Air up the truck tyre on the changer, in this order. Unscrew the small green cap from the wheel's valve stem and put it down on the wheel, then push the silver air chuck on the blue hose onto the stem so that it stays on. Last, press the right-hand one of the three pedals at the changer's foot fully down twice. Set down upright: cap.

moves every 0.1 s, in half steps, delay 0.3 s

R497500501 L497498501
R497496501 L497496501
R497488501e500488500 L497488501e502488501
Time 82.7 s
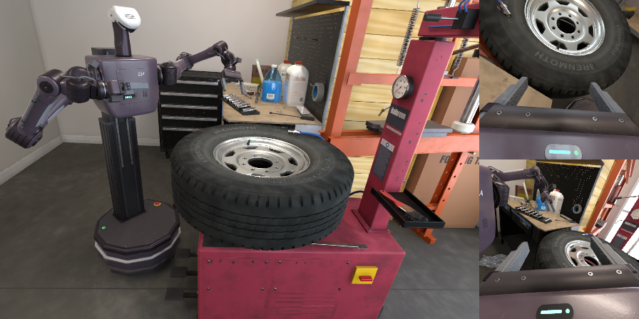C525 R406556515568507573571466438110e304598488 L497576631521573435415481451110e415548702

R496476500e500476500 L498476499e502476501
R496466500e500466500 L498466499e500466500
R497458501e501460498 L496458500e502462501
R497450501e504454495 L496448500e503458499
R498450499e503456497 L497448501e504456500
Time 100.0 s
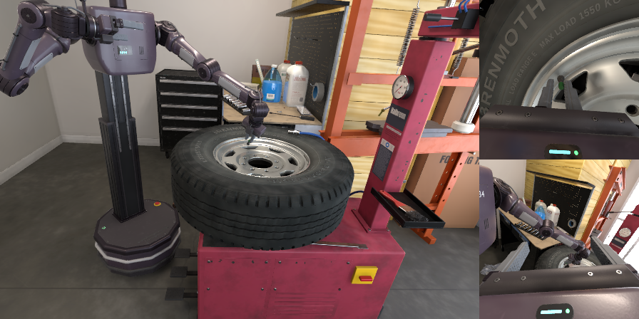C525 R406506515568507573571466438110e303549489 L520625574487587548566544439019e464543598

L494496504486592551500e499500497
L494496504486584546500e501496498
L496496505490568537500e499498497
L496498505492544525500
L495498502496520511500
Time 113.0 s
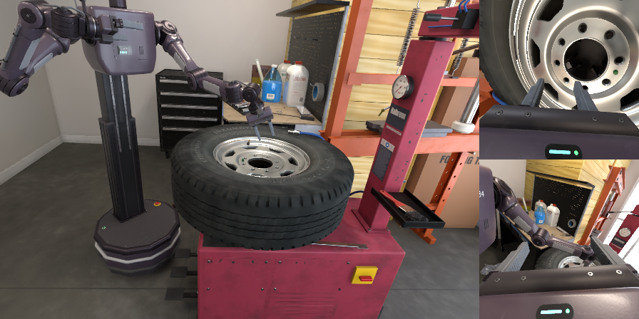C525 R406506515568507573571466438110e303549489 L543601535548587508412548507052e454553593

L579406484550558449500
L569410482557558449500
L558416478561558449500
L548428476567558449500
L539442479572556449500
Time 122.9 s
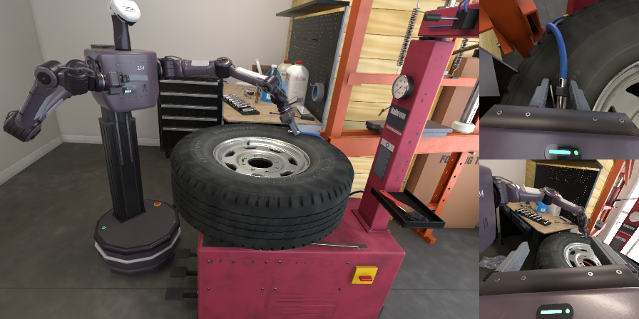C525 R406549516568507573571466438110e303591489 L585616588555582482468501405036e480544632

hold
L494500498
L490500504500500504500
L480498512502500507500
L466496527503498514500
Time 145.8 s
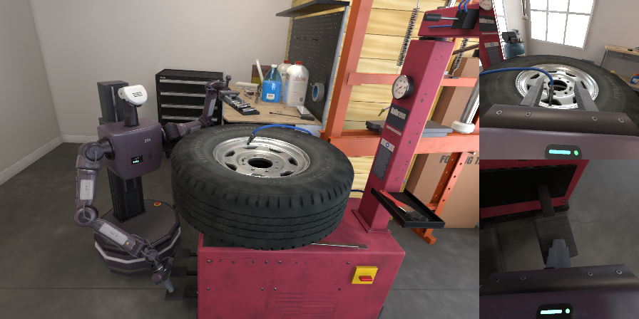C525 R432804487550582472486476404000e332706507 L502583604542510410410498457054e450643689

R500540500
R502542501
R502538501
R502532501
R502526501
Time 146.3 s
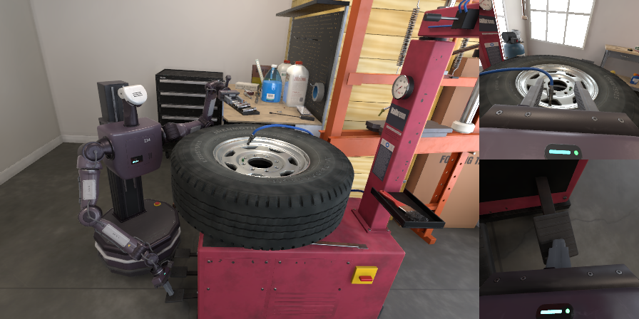C525 R432812487551581471485475404000e337708510 L502583604542510410410498457054e450643689

R500520500
hold
hold
hold
hold
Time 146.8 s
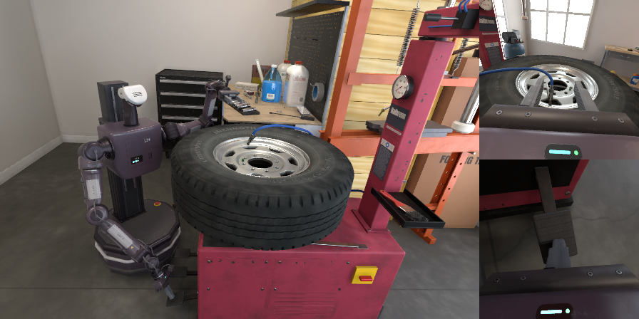C525 R433817487551581471485475404000e342708513 L501583604543510410410498457054e450643689

hold
R497490501502500501540
R497470501502500501540
R497456501500500500540
R499446502500500500540e462494483
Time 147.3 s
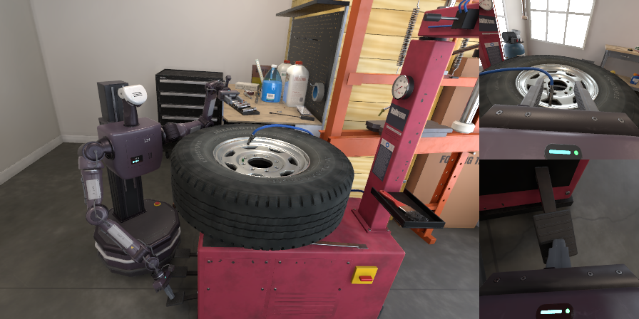C525 R433816487551581471485476404000e342708513 L502583604543510410410498457054e450643689

R497432501500500500540
R492424503500500500540
R473424502500500500535
R455432506
R441440507
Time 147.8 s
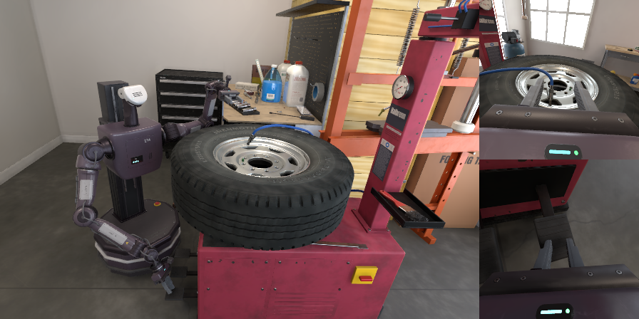C525 R432799487550582472485476404039e328705505 L502583604542510410410498457054e450643689

R438442505
R444452506
R457462505
R478478502
R494494500
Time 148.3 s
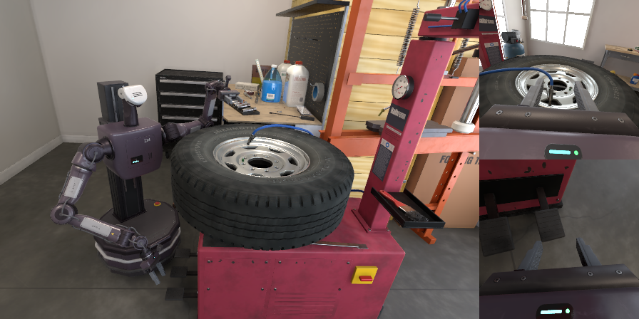C525 R417783489550582472485476404060e309697498 L501583604542510410410498457054e450643689

hold
hold
hold
hold
hold
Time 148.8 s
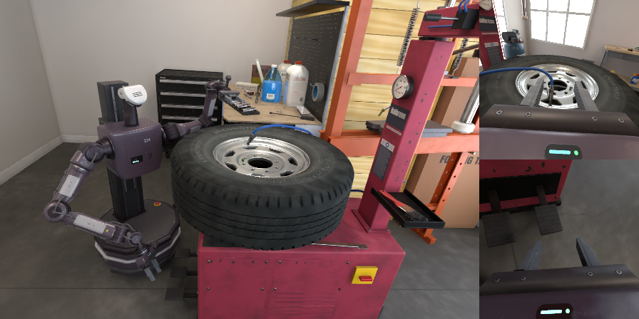C525 R414780489550582472485476404060e306695498 L502583604543510410410498457054e450643689

hold
hold
hold
hold
hold
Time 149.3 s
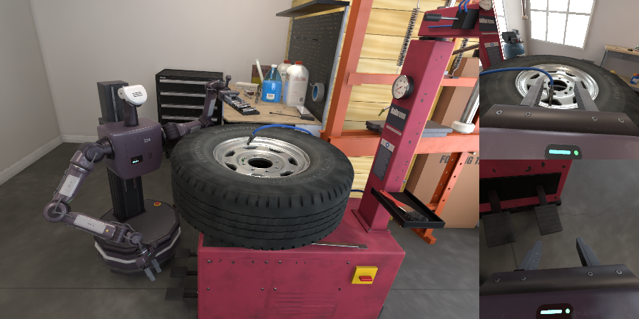C525 R414780489550582472485476404060e306695498 L502583604542510410410498457054e450643689

hold
hold
hold
hold
hold
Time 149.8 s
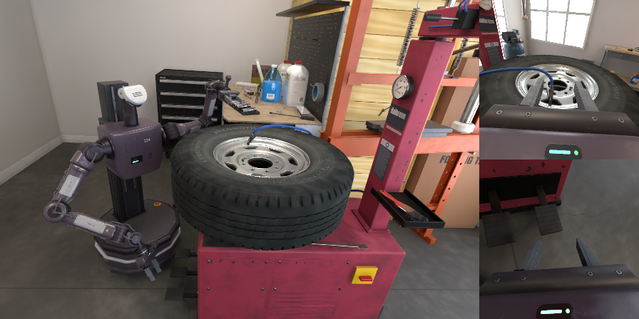C525 R414780489550582472485476404060e306695498 L502583604542510410410498457054e450643689

done
